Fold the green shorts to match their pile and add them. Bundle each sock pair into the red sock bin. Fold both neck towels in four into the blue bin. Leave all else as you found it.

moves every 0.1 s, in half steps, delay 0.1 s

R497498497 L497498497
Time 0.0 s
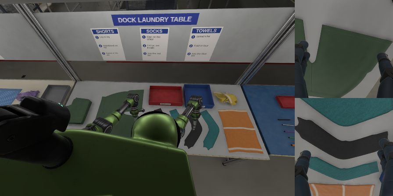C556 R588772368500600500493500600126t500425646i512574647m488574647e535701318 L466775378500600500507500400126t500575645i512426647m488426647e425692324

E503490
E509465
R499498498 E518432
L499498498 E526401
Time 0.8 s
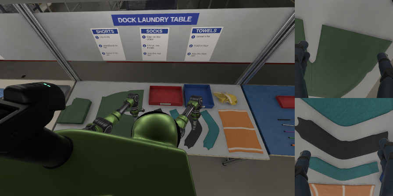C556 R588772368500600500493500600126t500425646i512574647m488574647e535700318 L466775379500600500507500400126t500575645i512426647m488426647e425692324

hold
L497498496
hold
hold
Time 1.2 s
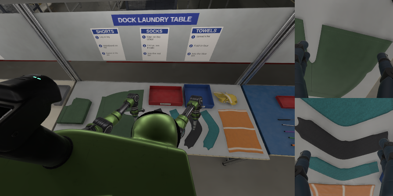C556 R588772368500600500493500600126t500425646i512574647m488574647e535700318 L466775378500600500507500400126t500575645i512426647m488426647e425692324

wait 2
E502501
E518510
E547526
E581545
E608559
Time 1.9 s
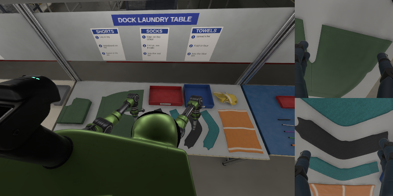C556 R588772368500600500493500600126t500425646i512574647m488574647e535700318 L466775378500600500507500400126t500575645i512426647m488426647e425692324

E619565
E611561
E584547
hold
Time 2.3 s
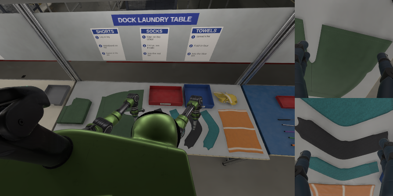C556 R588772368500600500493500600126t500425646i512574647m488574647e535700318 L466775378500600500507500400126t500575645i512426647m488426647e425692324

hold
hold
hold
hold
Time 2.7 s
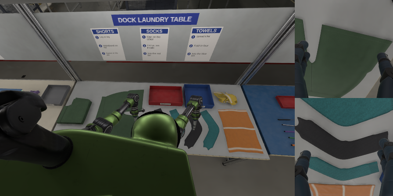C556 R588772368500600500493500600126t500425646i512574647m488574647e535700318 L466775378500600500507500400126t500575645i512426647m488426647e425692324

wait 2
B500502499
B501511495
R497496498 B503525489
B505540483
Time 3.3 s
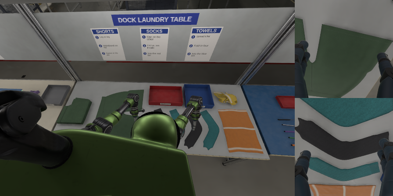C556 R586773366499600500494500600126t500425646i512574647m488574647e531701317 L465775378499600500506500400126t500575645i512426647m488426647e421692325

B506551478
B507558475
B507561474
B507559474
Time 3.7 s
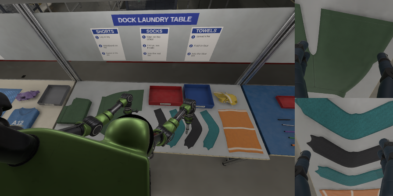C556 R568771358500600500501500600126t500425646i512574647m488574647e511701313 L447775379500600500499500400126t500575645i512426647m488426647e402693328

B506553476
B505543481
B503530487
B502515493
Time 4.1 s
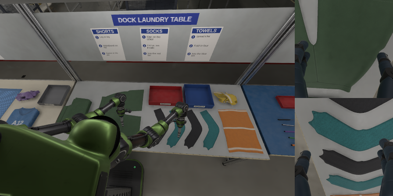C556 R556771353500600500506500600126t500425646i512574647m488574647e499700311 L437775380500600500493500400126t500575645i512426647m488426647e390692331

hold
hold
hold
hold
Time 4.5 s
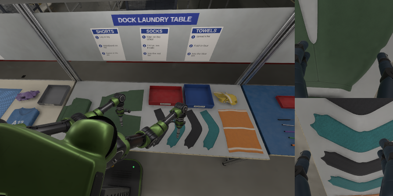C556 R556772352500600500507500600126t500425646i512574647m488574647e495700310 L437775380500600500493500400126t500575645i512426647m488426647e387692332

hold
hold
hold
hold
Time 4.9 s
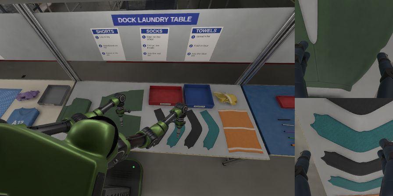C556 R554772352500600500507500600126t500425646i512574647m488574647e495701310 L436775380500600500493500400126t500575645i512426647m488426647e387692332

hold
hold
hold
hold
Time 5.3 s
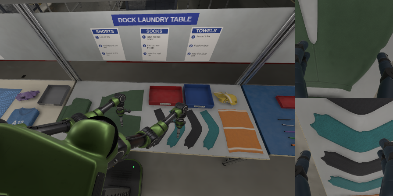C556 R555772352500600500507500600126t500425646i512574647m488574647e495700310 L437775380500600500493500400126t500575645i512426647m488426647e387692332

hold
E488504
E462512
E432522
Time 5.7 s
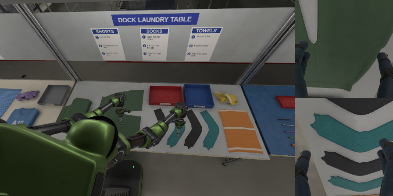C556 R555772352500600500507500600126t500425646i512574647m488574647e495700310 L436775380500600500493500400126t500575645i512426647m488426647e387692332

E412528
E414527
E438520
hold
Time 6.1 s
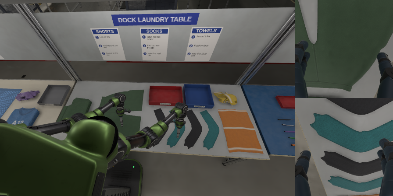C556 R555772352500600500507500600126t500425646i512574647m488574647e495700310 L436775380500600500493500400126t500575645i512426647m488426647e387692332

hold
hold
hold
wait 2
R490502497514504499500t500502500i500498500m500498500 L488498499502494500500t500497500i500503500m500503500
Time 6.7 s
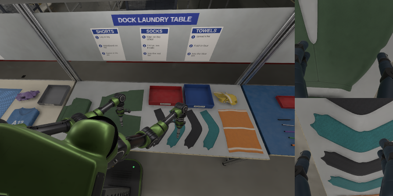C556 R555772352500600500507500600126t500425646i512574647m488574647e495700310 L436775380500600500493500400126t500575645i512426647m488426647e387692332

R482508497526508498500t500511500i500489500m500489500 L476498500504490500500t500489500i500511500m500511500
R474512496534512496500t500512500i500488500m500488500 L466500498506484500500t500488500i500512500m500512500
R468510496534514496500t500511499i500489499m500489499 L460500497506480500500t500489500i500511500m500511500
R466510496526516496500t500510499i500490499m500490499 L458500497506478500500t500489500i500511500m500511500
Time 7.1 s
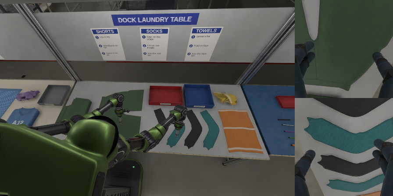C556 R552774352502599515513485598106t500437646i512561647m488561647e490705303 L432775380500600502500502400107t500563646i512439647m488439647e383696329

R464508498520520497500t500511500i500489500m500489500 L458500499504476500500t500489500i500511500m500511500
R462508501514524497500t500512500i500488500m500488500 L456500501504472500500t500489500i500511500m500511500
R460508501510528497500t500512500i500487500m500487500 L452500503504470500500t500489500i500511500m500511500
R456508499508532499500t500512500i500488500m500488500 L448500502504466500500t500489500i500511500m500511500
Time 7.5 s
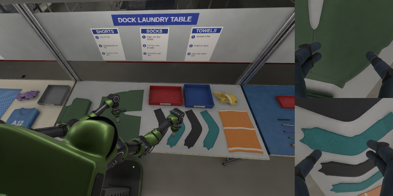C556 R546775353506597524524476594079t500451645i512547647m488547647e484708298 L425775380499600504515505401080t500549646i512452647m488452647e377701324

R454506497506536498500t500501500i500499500m500499500 L446500502504462500500t500489500i500511500m500511500
R450506495506540498500t500508500i500494500m500494500 L444500500502460500500t500494500i500505500m500505500
R448504496504544498500t500504500i500496500m500496500 L442500500502458502500t500498500
R448504498504546500500t500505500i500495500m500495500 L442500500502456502500t500494499i500505499m500505499
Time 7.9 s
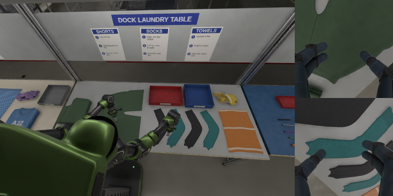C556 R540776353512596525541473587066t500458646i512541647m488541647e479710294 L418775381498600506533506406062t500540646i512461647m488461647e372704321

R446504498504548500500t500507499i500495499m500495499 L442500500502456502500t500485497i500511498m500511498
R446504496504550498500t500516497i500488498m500488498 L442500500502454502500t500496500i500503500m500503500
R446504496504550498500t500500501i500499500m500499500 L442500500502454502500t500504501i500498501m500498501
R445504494502550498500t500495501i500503501m500503501 L444500500502454500500
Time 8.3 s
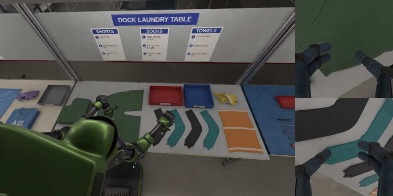C556 R531778353521595522565470570045t500470644i512532645m488532645e472712289 L407775382495600506558507419051t500534645i512466646m488466646e364708314

R446502496502550500500 L446502500502454500500
R446502496502548500500 L450500501502454500500i500499500m500499500
R448502498502546500500 L452500501502456502500
R450502495502544500500 L454500501502458502500
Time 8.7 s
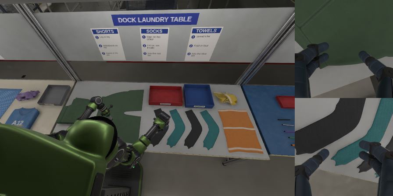C556 R523778352526595517580469552057t500462646i512537647m488537647e469712286 L400776382494600505575508435057t500538646i512463647m488463647e361709310

R452502495500542500500 L458502499500458500500
R454502495500542502500 L460502499500460500500
R454502495500542502500 L462502499500460500500
R454502495500540502500 L460500499500460500500
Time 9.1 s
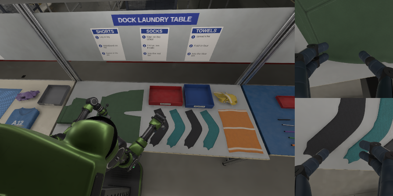C556 R515779352529595509591469528058t500462646i512537647m488537647e464713281 L392776382492600504590508456057t500538646i512463647m488463647e357711305

R456502495500538502500 L464502498500462500500
R468500496500528502500 L472500500502472500500
R482500495
hold
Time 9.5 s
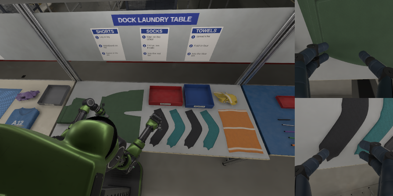C556 R509779351530595503595470512058t500462646i512537647m488537647e463713279 L388776382492600502596508473057t500538646i512463647m488463647e355711302

hold
L500498498500500500500
hold
hold
hold
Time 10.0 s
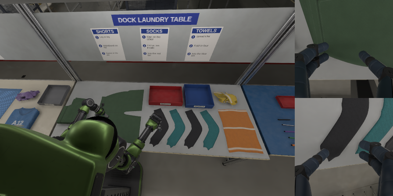C556 R509779351529596503595470512058t500462646i512537647m488537647e462713279 L388776382492600502596508473057t500538646i512463647m488463647e355712302

L498498496
R498496498
hold
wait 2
R486502495502512500500 L488500499500488500500
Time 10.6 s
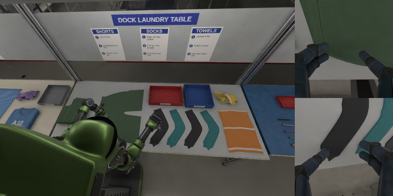C556 R509779351529596503595470512058t500462646i512537647m488537647e462713279 L387776382492600502596508473057t500538646i512463647m488463647e355712302

R472504494502524500500 L478502499500476500500
R459504493502534502500 L468504500500464500500
R455504491500538502500 L464504498500462498500
R455502493500540504500 L462504497500460498500
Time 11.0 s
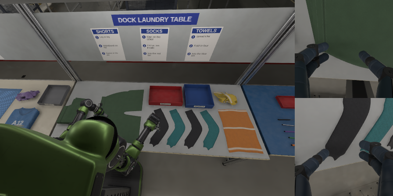C556 R504780350529596499596471496058t500462646i512537647m488537647e461713276 L383777382492600501599508489057t500538646i512463647m488463647e354712299

R455502491500540504500 L464502496500460498500
R455502491502540506500 L466502498500460500500
R455502491502540506500 L466502496500460500500
R455500491502540506500 L466502496502460500500
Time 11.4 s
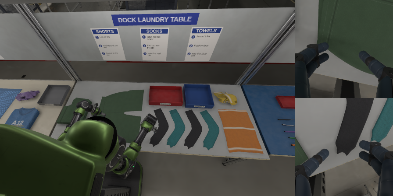C556 R497780349527596494594473477058t500462646i512537647m488537647e459713273 L378777382493600499599507508057t500538646i512463647m488463647e353712296

R455502489502540506500 L466502496502462500500
R457500489504538506500 L468502496502462498500
R457502489505538508500 L468502496502462498500
R457502489505538508500 L470502496502462498500
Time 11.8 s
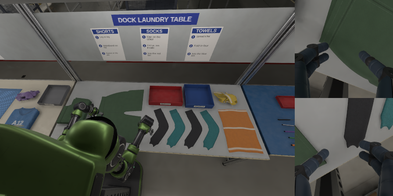C556 R489780347521597489586477454058t500462646i512537647m488537647e457712267 L372778382494600498594506533057t500538646i512463647m488463647e352713292

R457502489505538508500 L470504494500462500500
R457500489507538508500 L472504496500462500500
R457500489507538508500 L472504496502462498500
R457500487507538508500 L474504494502460498500
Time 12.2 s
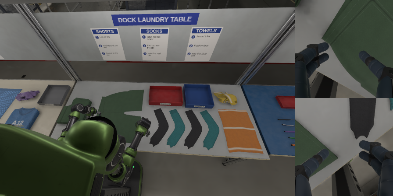C556 R482781346514598488575482436058t500462646i512537647m488537647e455712262 L368779381495600497585506552057t500538646i512463647m488463647e351713288

R457500487509538507500 L474504494502460498500
R459500485509538507500 L476504494502462498500
R459500485511538507500 L476504494504462498500
R459500485511538507500 L476504494504462498500
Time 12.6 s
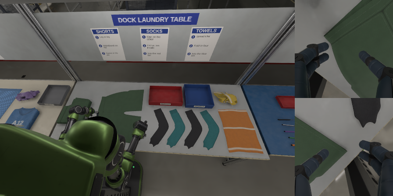C556 R475781344508599490560487421058t500462646i512537647m488537647e454710255 L363780381498600497572504570057t500538646i512463647m488463647e351713285

R459502485510536505500 L478502494504462498500
R459500485510536505500 L480504493504464500500
R459500485512536505500 L481504493504464500500
R459500483513536507500 L481504493504464500500
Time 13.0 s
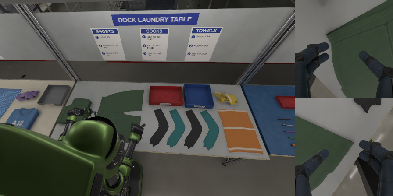C556 R468781342503600495542494410058t500462646i512537647m488537647e454708247 L360780380499600498556502583057t500538646i512463647m488463647e351713281

R461500483512534505500 L483504493504464498500
R471500486510524503500 L487502493504474498500
R483500491506514502500
hold
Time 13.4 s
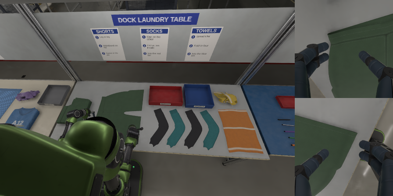C556 R463781340501600500528500404058t500462646i512537647m488537647e456705240 L358781379500600500541500591057t500538646i512463647m488463647e351713278

hold
hold
hold
hold
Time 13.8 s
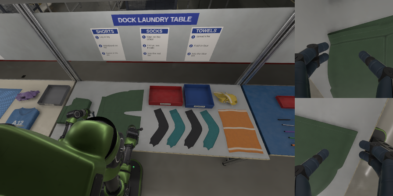C556 R463781340500600500527500404058t500462646i512537647m488537647e457705240 L358781379500600500541500591057t500538646i512463647m488463647e351713278

L500502498
R500508498e500510500 L500510498e500510502
R500526500e500526500 L500526498e500526502
R500546500e500542502 L500544500e500542502
R500558500e500552502 L500558500e500552502
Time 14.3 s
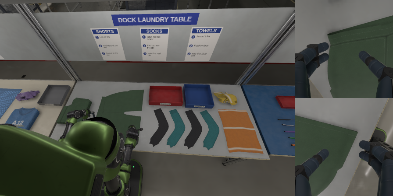C556 R463784340500600500527500404058t500462646i512537647m488537647e457708240 L358783379500600500541500591057t500538646i512463647m488463647e351716278

R500562498e500556502 L500562500e500554502
R500558498e500556500 L500558498e500556502
R500548498e500554498 L500546498e500556500
Re500540498 L500528498e500542498
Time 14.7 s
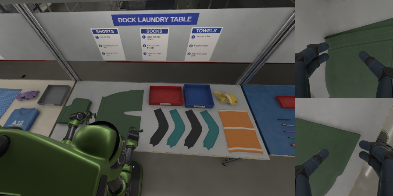C556 R463794340500600500527500404058t500462646i512537647m488537647e457717240 L358793379500600500541500591057t500538646i512463647m488463647e351725278

hold
R500502498
hold
hold
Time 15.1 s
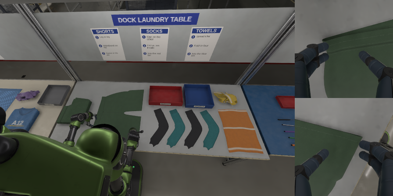C556 R463796340500600500527500404058t500462646i512537647m488537647e457720240 L358796379500600500541500591057t500538646i512463647m488463647e351728278

R492510499 L508510493
R484520501 L515520487
R480528499 L521528485
R482532499 L519530485
R490534499 L513532489
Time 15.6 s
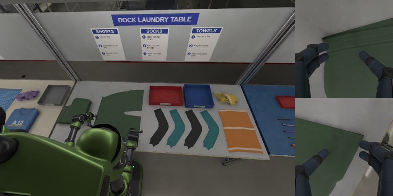C556 R461799340500600500527500404058t500462646i512537647m488537647e458720240 L359798378500600500541500591057t500538646i512463647m488463647e351728277

R494534498500500502500 L507536491
R498534498 L504536496
R498534500 L502536498
R500524500 L500524500500500500500
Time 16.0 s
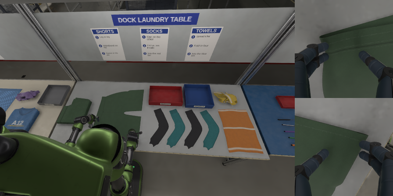C556 R459805340500600500527500404058t500462646i512537647m488537647e459721242 L361805377500600500541500591057t500538646i512463647m488463647e351728277

R500514500 L500514498
hold
hold
hold
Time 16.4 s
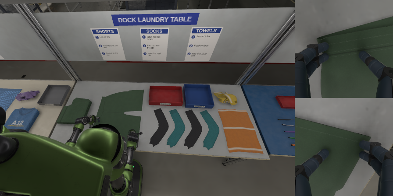C556 R459808341500600500527500404058t500462646i512537647m488537647e459722243 L361807377500600500541500591057t500538646i512463647m488463647e351728278

hold
R500502498 L500502500
R500504498 L500504500
R500506498 L500506500
R500506498 L500506498
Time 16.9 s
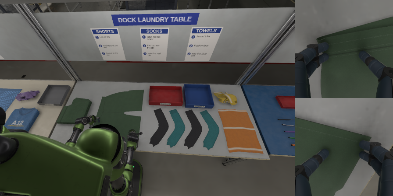C556 R459808340500600500527500404058t500462646i512537647m488537647e459722243 L361808377500600500541500591057t500538646i512463647m488463647e351728278

R500508498 L500506498
R500508498
hold
R500506498
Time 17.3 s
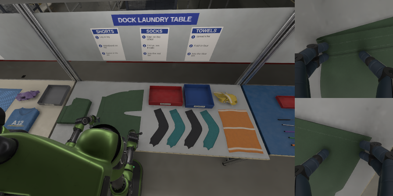C556 R459808340500600500527500404058t500462645i512537646m488537647e459722243 L361808377500600500541500591057t500538646i512463647m488463647e351728278

R500504498
Lt500500499i500499500m500499500
hold
R500506498t500499500 L500504498500500500500
Lt500501500
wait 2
Rt500505500i500495500m500495500 Lt500495500i500505500m500505500
R500504498 L500504500
Rm500495500 Lm500505500
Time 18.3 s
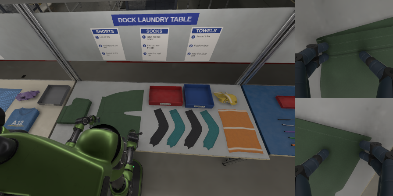C556 R459808340500600500527500404055t500463645i512536646m488535647e459722243 L361808377500600500541500591055t500536645i512464646m488465647e351728278

Rt500505500i500495500m500495500 Lt500495500i500505500m500505500
R500506498t500505500m500495500 Lm500505500
Rt500505500i500496500m500495500 L500506498t500495500i500504500m500505500
Rt500505500i500496501m500495500 L500504498t500495500i500504500m500505500
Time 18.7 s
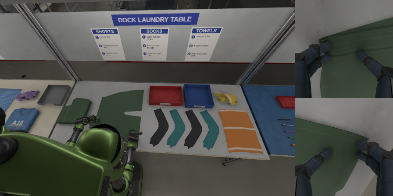C556 R459808341500600500527501404048t500466646i512532646m488531647e459722243 L361808377500600500541500591047t500533645i512468646m488468646e351728279

Rt500505500i500496501m500495500 Lt500495500i500504500m500505500
Rt500505500i500496500m500495500 Lt500495500i500504500m500505500
R500504498t500505500i500495500m500495500 Lt500495500i500504500m500505500
Rt500505500i500495500m500495500 L500506498t500495500i500504500m500505500
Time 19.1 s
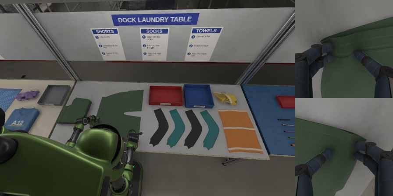C556 R459808341500600501527501404039t500470646i512527646m488525647e459722243 L361808377500600500541500591039t500529646i512472646m488473646e351728278

R500506496t500505500i500496500m500495500 Lt500495500i500504501
Rt500506500i500496500m500495500 Lt500494500i500504501m500504501
Rt500506500i500496501m500495500 L500504498t500494500i500504501m500504501
R502506496t500501500i500496501m500494500 Lt500494499i500505500m500505500
